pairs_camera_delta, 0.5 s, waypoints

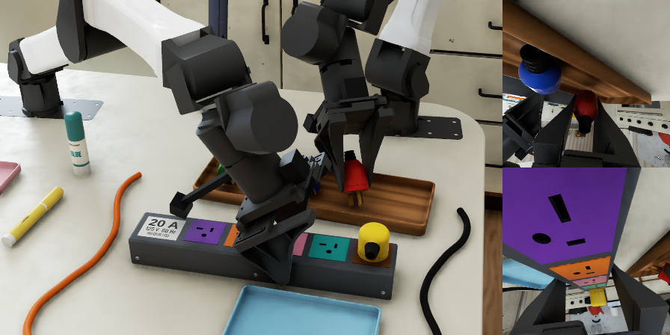R 42 106 901, 59 74 31, 25 -54 81, 75. L 138 19 1004, 16 96 -25, 98 -13 15, 33. Camera 601, -3 -84 -54

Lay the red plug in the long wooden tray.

R: position x=+3 y=+2 z=+2 rotation rx=+0.4 ry=-0.2 rz=+0.1 | L: position x=+1 y=+2 z=+1 rotation rx=+0.0 ry=-0.1 rz=-0.1 grip=-5
